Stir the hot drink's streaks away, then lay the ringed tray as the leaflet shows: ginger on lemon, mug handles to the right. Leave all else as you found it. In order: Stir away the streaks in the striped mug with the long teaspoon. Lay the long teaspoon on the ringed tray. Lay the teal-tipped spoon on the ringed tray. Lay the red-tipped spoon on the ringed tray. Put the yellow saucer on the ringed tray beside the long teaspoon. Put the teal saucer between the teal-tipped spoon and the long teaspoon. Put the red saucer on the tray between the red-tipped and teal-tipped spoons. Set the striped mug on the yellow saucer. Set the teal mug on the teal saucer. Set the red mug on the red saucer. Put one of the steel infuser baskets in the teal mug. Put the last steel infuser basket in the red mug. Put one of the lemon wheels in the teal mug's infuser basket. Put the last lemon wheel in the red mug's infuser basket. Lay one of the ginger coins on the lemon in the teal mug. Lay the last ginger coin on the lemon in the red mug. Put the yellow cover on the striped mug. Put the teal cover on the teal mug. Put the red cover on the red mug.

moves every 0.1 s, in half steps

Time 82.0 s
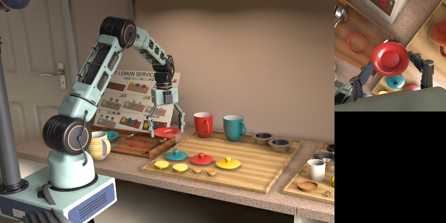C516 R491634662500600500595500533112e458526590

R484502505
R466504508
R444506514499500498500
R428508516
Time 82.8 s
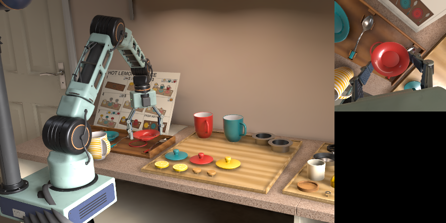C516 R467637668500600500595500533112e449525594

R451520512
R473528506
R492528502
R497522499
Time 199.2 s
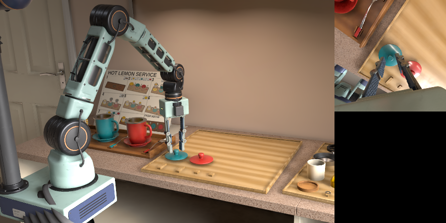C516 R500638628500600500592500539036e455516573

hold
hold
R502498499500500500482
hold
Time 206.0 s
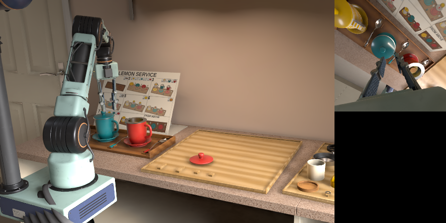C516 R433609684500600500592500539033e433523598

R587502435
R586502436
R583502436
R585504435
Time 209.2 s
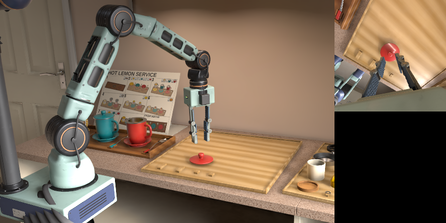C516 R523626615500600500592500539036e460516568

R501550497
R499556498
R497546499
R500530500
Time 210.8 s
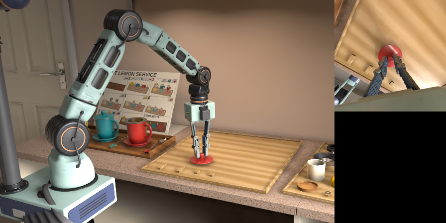C516 R523639615500600500592500539020e465520570

R496468505
R479454519
R457446537
R441446550
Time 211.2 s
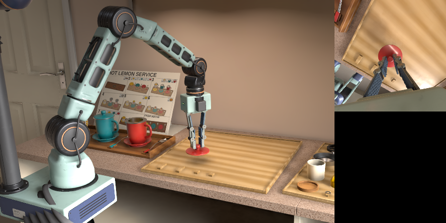C516 R518630619500600500592500539020e459517569

R434448557
R430450559
R428452560
R430452559
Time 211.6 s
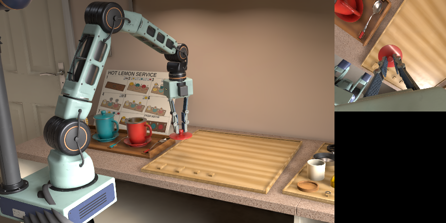C516 R503619632500600500592500539020e451513571

R431452561
R431452561
R431452561
R432452558
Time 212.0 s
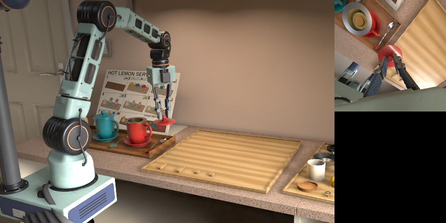C516 R488608646500600500592500539020e445512573

R430452559
R431452561
R431452561
R431452561500500500500
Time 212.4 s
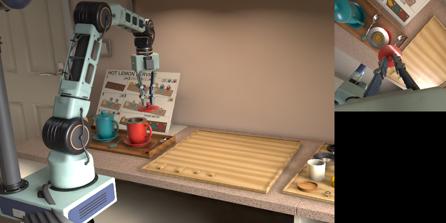C516 R473597659500600500592500539020e442513578

R435456556
R447464544
R460472535
R477484520
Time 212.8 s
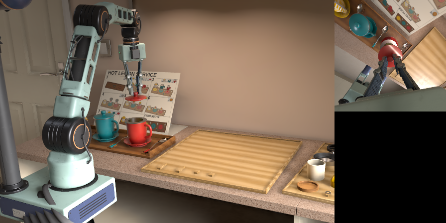C516 R461589669500600500592500539020e439516584

R491494508
hold
hold
hold
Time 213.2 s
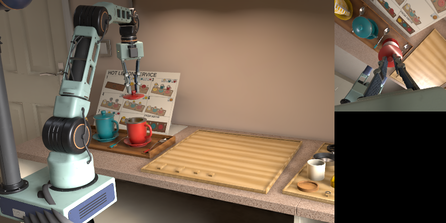C516 R459588670500600500592500539020e439516585

R500514500
R500532500
R500550500
R499562498
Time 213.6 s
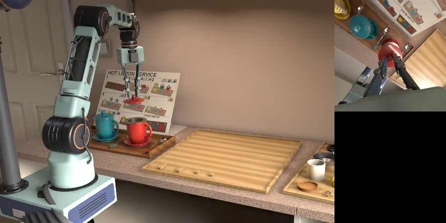C516 R459594670500600500592500539020e440516585

R499568498
R499562498
R499552498
R499542498
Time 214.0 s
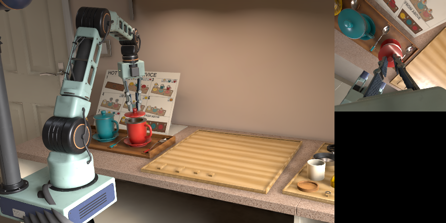C516 R459608670500600500592500539020e441517587

R500532500
R500522500
R500510500
hold
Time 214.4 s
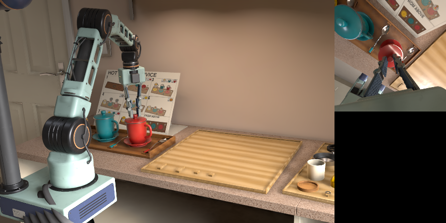C516 R459613670500600500592500539020e441518588

R500502500
hold
hold
R500502500500500500513
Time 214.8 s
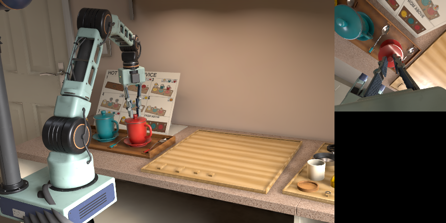C516 R459613670500600500592500539020e441518588

hold
hold
hold
hold
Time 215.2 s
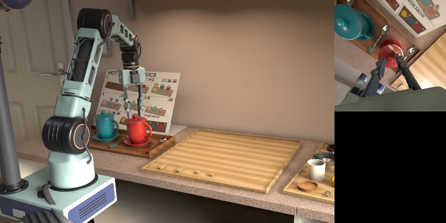C516 R459613670500600500592500539034e441518588

hold
R500486500
R501470497500500500510
R496450486
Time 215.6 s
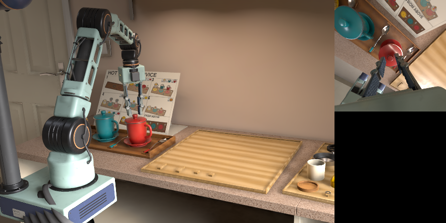C516 R459610670500600500592500539034e441518587

R491438473500500500536
R485438451
R481444432500500500540
R478448422500500500531
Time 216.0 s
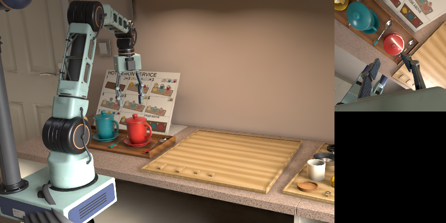C516 R456597660500600501592500539080e436511575

R477452421498500501540
R478454422498500501528
R478456427498500501528
R482464441
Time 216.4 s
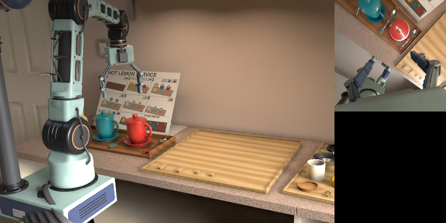C516 R451587643500600501592499539131e427505559

R488474456497500499506
R494486473
R497494490498500501500
hold
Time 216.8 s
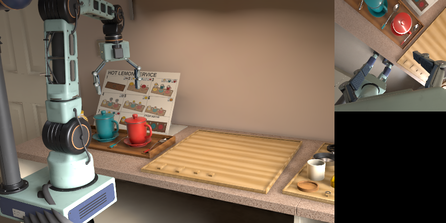C516 R449583637500600500592500539137e424504553

R500500500
hold
hold
hold
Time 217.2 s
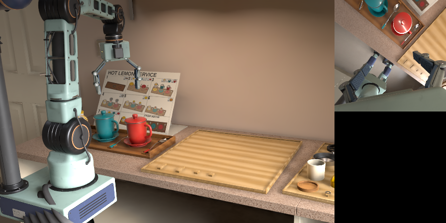C516 R449583637500600500592500539137e424504553

hold
hold
hold
hold
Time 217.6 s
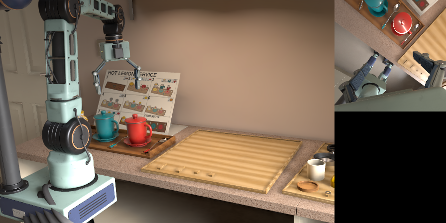C516 R449583637500600500592500539137e424504553

hold
hold
hold
hold
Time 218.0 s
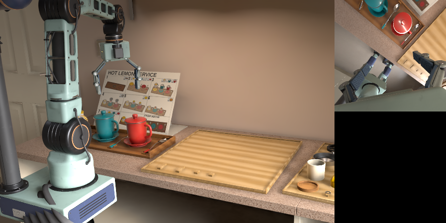C516 R449583637500600500592500539137e424504553

hold
hold
hold
hold
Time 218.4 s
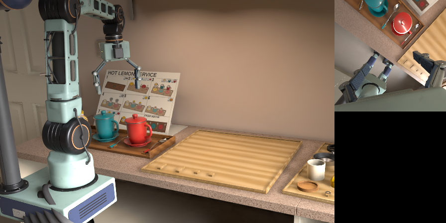C516 R449583637500600500592500539137e424504553

done
